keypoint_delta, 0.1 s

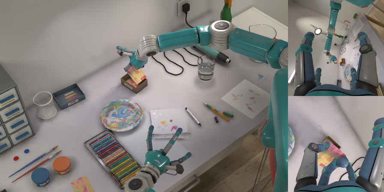R -130 1289 1409, -41 83 37, 68 1 73, 47, tips 0 -28 124, 98 0 107, 0 32 124, 17 0 79. L 19 1109 846, 46 7 88, 79 42 -44, 126, tips 0 73 123, 73 0 123, 0 -73 123, -73 0 123. Camera 1403, -4 72 69, 100 6 0

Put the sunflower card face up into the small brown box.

R490517511511502512491501489t500504499i501500499m500494499r500500500 L500500500500500500500500500
